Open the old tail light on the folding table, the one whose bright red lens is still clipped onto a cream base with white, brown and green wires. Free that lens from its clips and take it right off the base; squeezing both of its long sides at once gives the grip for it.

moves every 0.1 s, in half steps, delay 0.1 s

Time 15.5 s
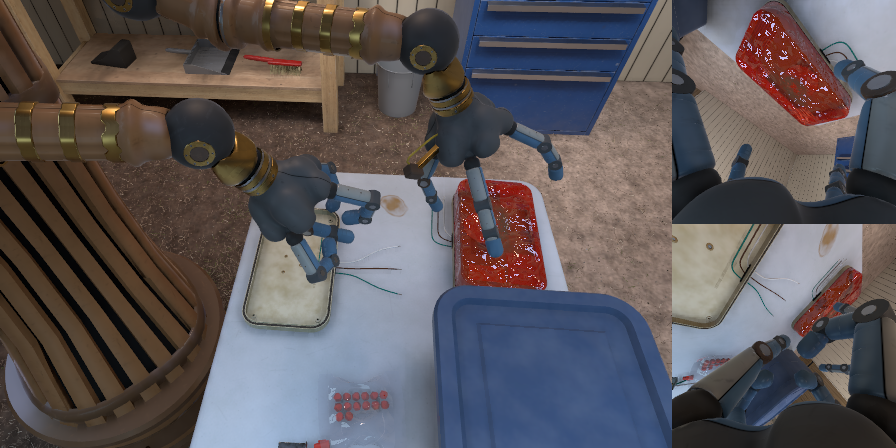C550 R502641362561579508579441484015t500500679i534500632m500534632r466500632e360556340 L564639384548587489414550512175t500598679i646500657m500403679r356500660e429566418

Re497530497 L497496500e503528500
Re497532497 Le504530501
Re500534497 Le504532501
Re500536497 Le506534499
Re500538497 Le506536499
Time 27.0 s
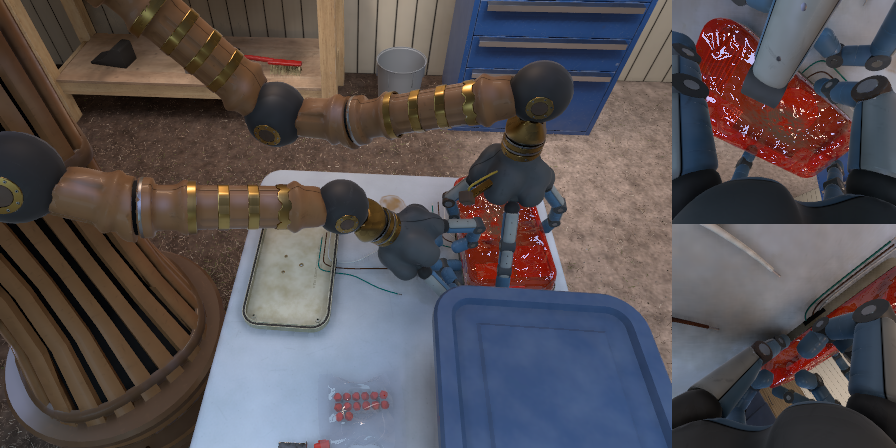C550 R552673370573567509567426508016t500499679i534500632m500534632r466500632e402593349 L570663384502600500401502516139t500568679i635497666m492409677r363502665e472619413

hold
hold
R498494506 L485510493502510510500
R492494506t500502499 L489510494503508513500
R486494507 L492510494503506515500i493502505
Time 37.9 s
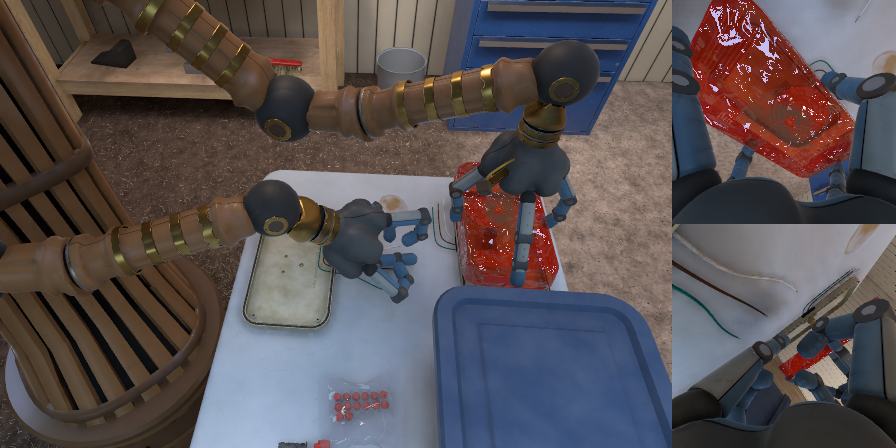C550 R529665367577562512562422509016t500499679i534500632m500534632r466500632e372625337 L571654381498600500400498510139t500579679i640500663m501421679r361499663e477615410

R476488491499500502500 L493478496501500498500e514490533
R475490492 L493476496e523482563
R471486488500500503500 L480488502e520484576
R455478476501500506500 L457496501499498502500e504498573
R441468464499500507500 L441494495e495502571
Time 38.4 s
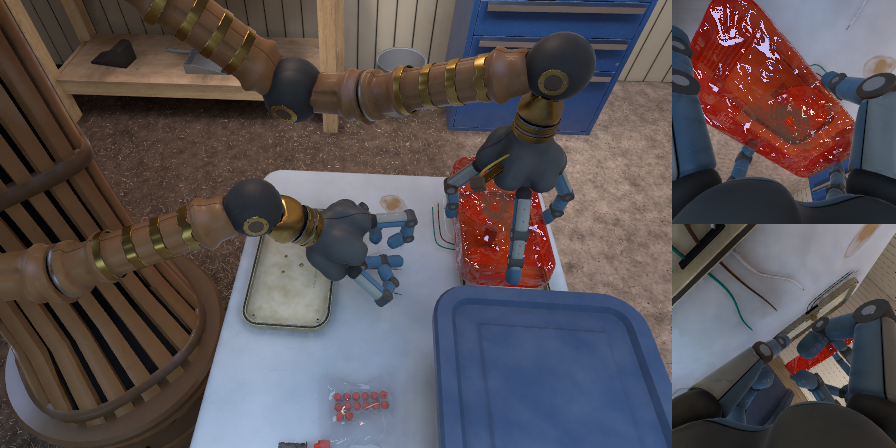C550 R522662364576564512563423509015t500499679i534500632m500534632r466500632e367628336 L568651380499600501400499509139t500579679i640500663m501421679r361499663e479613421

R431460455498498509500 L428494492497498503500i492500506m500538494e491502573
R424456450498498512500 L421498492497498503500e490500572
R423454446498498514500 L418500492497498503500e486502564
R423452446498498514500 L417500491497498503500e485502555
R423452446498498514500 L417500491499498504500e485502550
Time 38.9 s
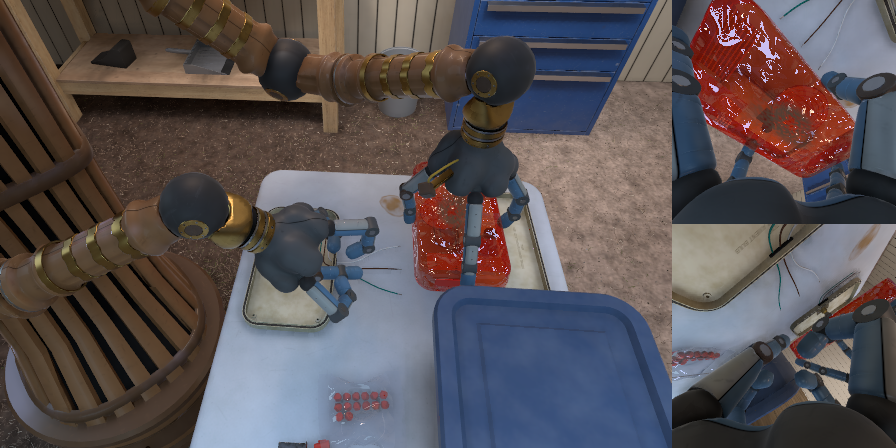C550 R501650350569572512571430512015t500499679i534500632m500534632r466500632e355635331 L546650377499600501400499507139t500579679i640500663m501421679r361499663e474616443

R423452446497498516500 L417500491499498504500e485502543
R423454446497498516500 L422506490500498503500e485500540
R424454444497500513500 L427516491499498502500e485498540
R430456450498500512500 L440530491e491492542
R436462458499498510500 L457542495e499484538
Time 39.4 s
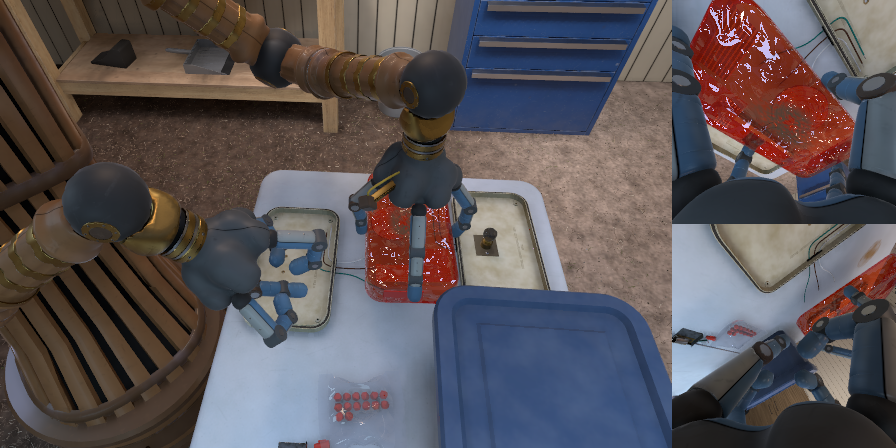C550 R480638335561579511578439514015t500499679i534500632m500534632r466500632e349637328 L526655374499600500400499505139t500579679i640500663m501421679r361499663e469616455

R449470465498498509500 L474548499e506480534
R459476471499500507500 L487546500e509478526
R473482483 L494540501e507486516
R488490493 L497532500e499498504
L497526500m499538494e496506499
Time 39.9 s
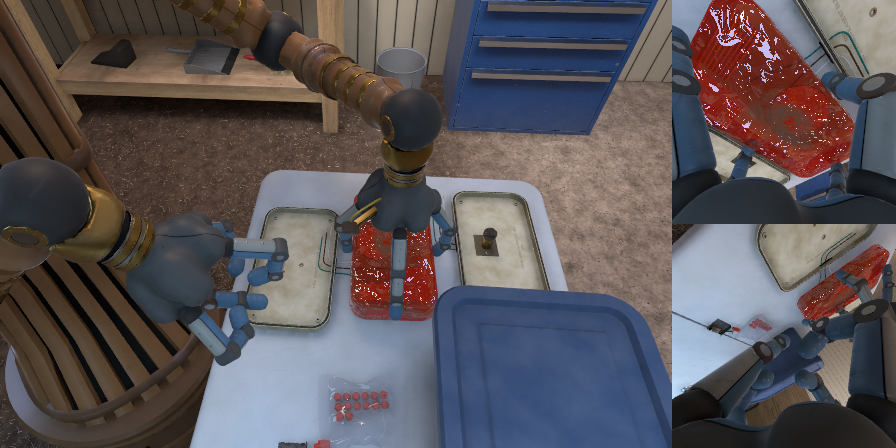C550 R471633329557581511580442515015t500499679i534500632m500534632r466500632e347637326 L523666374498600500400498505139t500579679i640500663m501421679r361499663e470612461

R498498499 L497518500
L497510500
hold
hold
L497498500500500500500
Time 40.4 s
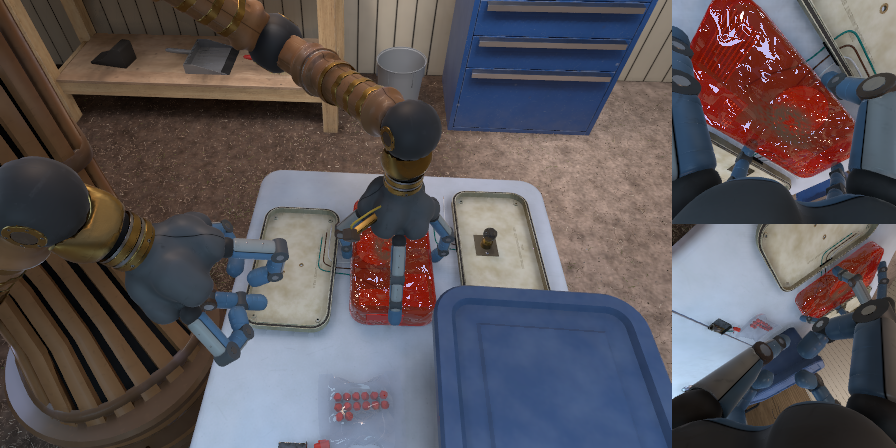C550 R472633328557582511580442515015t500499679i534500632m500534632r466500632e348637326 L523670374498600500400498505139t500579679i640500663m500421679r360499663e469613461

hold
hold
L497496500
L497496500500500500500
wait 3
L497498500t500479498i495500504m499534495r506500504
Lt500491500i497500502m500516500r503500502
Lt500501500i499500500m500500501r500500501
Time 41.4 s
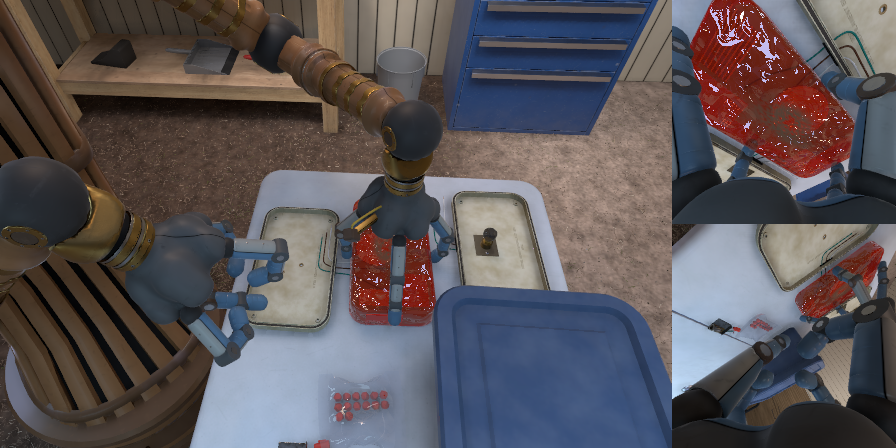C550 R472633328557582511580442515015t500499679i534500632m500534632r466500632e348637326 L523670374497600500400497505140t500580679i640500663m500420679r360500663e469613461

Lt500501500i499500500m500499500
Lt500501500m500499500
Lt500502500i498500502m500498500r501500501
Lt500504500i498500502m500497500
Lt500507500i500500501m500492500r498500498
Li504500497m500495500
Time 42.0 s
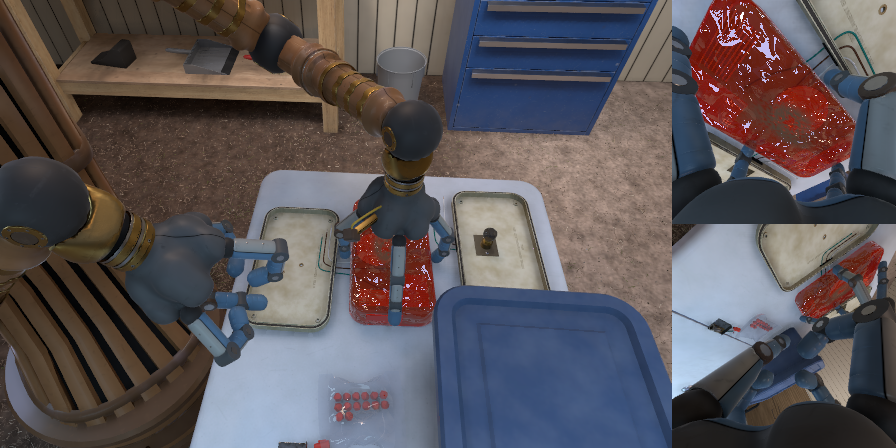C550 R472633328557582511580442515015t500499679i534500632m500534632r466500632e348637326 L523670374497600500400497505151t500585679i640500662m500415679r359500662e469613461

Lt500503500i506500495r496500497
Lr496500496
L499480502500500497500
L499456502t500501500i501500499m500499500e530466514
L496432502498498493500t500506500m500493500e540444533
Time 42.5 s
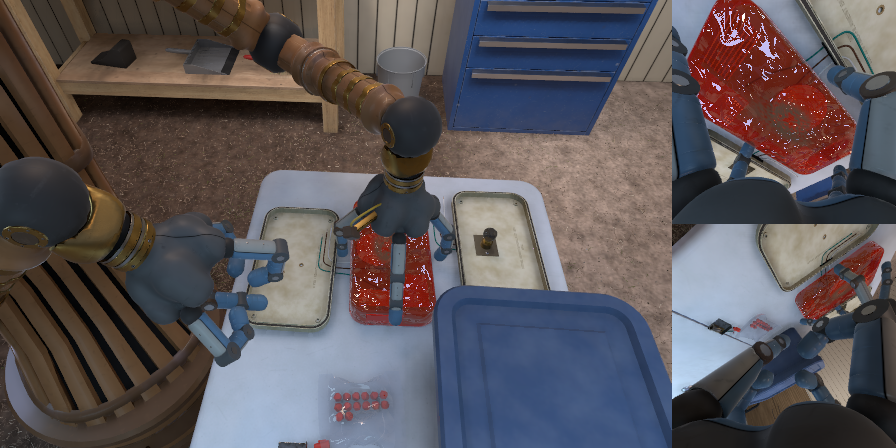C550 R472633328557582511580442515015t500499679i534500632m500534632r466500632e348637326 L523666374498600500400498505157t500588679i646500658m500412679r355500658e471611463

L493416502494500485500t500511500m500488500e534436547
L489414504489500475500m500490499e509458549
L488420505487500469500e484484547
L486426504486500467500e474496541
L489426504486500467500
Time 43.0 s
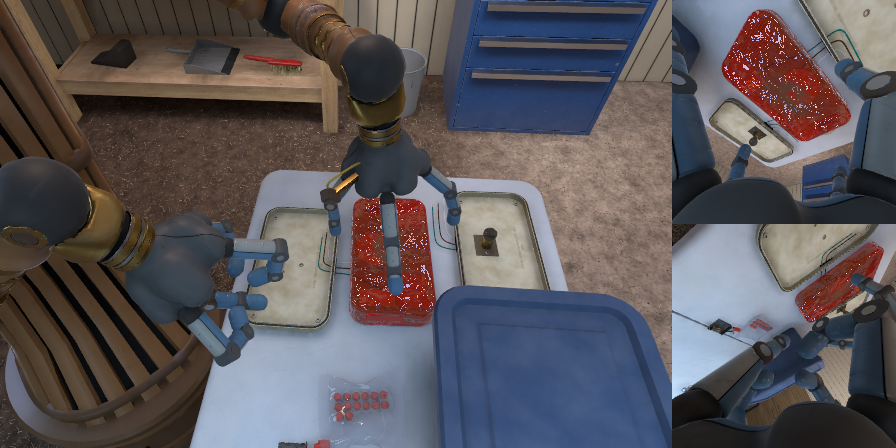C550 R471632328557582511580442515015t500499679i534500632m500534632r466500632e348637326 L522644375522597491403523504179t500599679i646500658m500401679r355500657e471602476

L489436504489500473500
L489448504494500479500
L493466502496500489500
L497486500498500496500
hold
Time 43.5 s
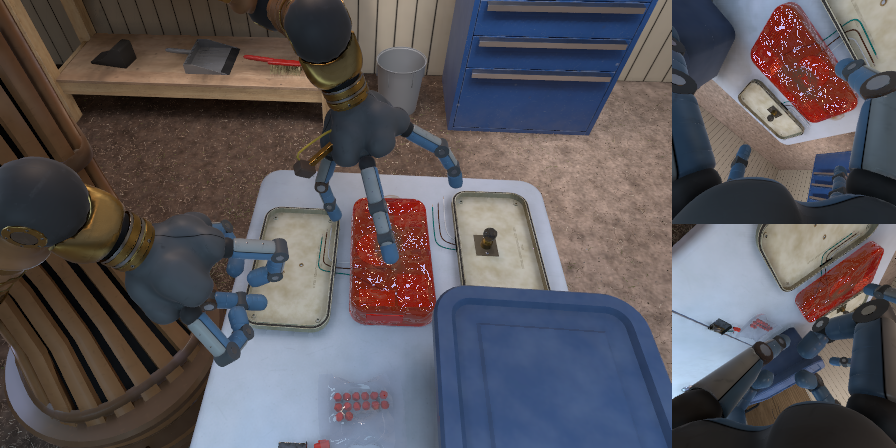C550 R472633328557582511580442515015t500499679i534500632m500534632r466500632e348637326 L521633375538591485408538502179t500600679i646500658m500401679r354500657e467602480

hold
hold
hold
hold
hold
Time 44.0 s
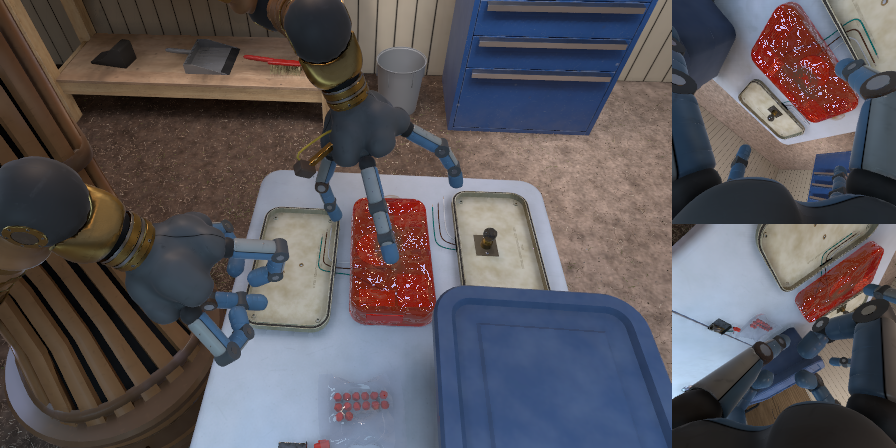C550 R472633328557582511580442515015t500499679i534500632m500534632r466500632e348637326 L521633375538591485408538502179t500600679i646500658m500401679r354500657e467602480

hold
hold
hold
hold
hold
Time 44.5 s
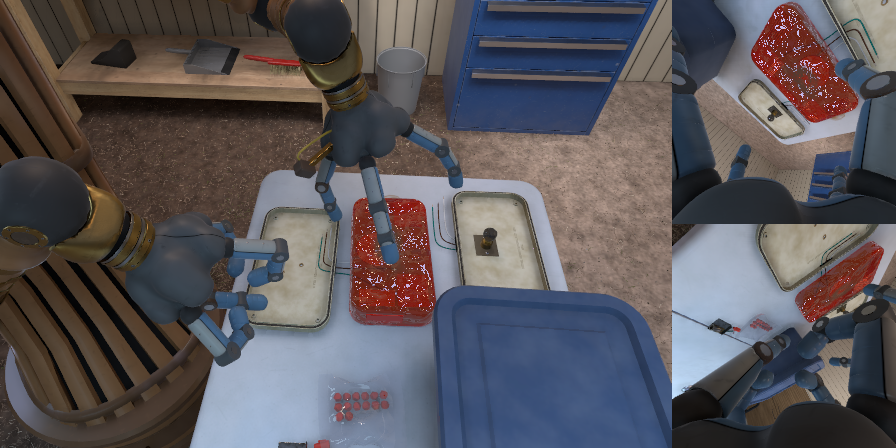C550 R472633328557582511580442515015t500499679i534500632m500534632r466500632e348637326 L521633375538591485408538502179t500600679i646500658m500401679r354500657e467602480

done
